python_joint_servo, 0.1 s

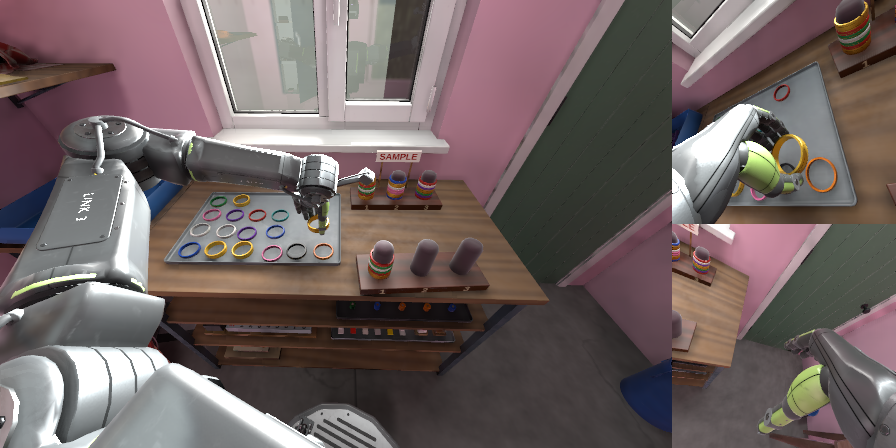R joints 116 69 -71 96 87 -98 26, 450 -385 355, 0 0 -100, 100 0 0, 96, tips 15 -12 123, 21 106 124, 4 106 125, -13 107 122, -28 104 102. L joints 109 48 -111 116 -117 90 -71, 485 246 108, -1 0 -100, -76 -65 1, 52, tips 15 -13 125, 21 -80 125, 4 -80 125, -12 -74 121, -28 -90 109. Torso joints 316. Base. Head 23 43. Camera 98 31 510, 67 28 -68, 39 -92 0
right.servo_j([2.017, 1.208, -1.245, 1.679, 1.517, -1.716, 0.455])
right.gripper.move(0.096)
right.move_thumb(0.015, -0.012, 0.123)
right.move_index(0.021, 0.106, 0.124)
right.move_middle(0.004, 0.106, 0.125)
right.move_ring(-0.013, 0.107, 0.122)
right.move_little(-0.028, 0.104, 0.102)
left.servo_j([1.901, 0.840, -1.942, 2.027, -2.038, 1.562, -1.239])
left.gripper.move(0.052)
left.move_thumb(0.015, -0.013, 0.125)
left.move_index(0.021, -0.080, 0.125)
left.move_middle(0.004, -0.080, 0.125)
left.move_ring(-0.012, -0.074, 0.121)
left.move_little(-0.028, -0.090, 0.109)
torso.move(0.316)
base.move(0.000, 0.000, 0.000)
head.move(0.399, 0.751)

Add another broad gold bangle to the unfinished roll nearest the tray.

right.servo_j([2.013, 1.213, -1.246, 1.685, 1.517, -1.712, 0.457])
left.servo_j([1.930, 0.702, -1.899, 2.042, -1.943, 1.642, -1.127])
left.gripper.move(0.038)
left.move_thumb(0.016, -0.024, 0.124)
left.move_index(0.021, -0.073, 0.125)
left.move_middle(0.004, -0.075, 0.124)
left.move_ring(-0.012, -0.073, 0.121)
torso.move(0.318)
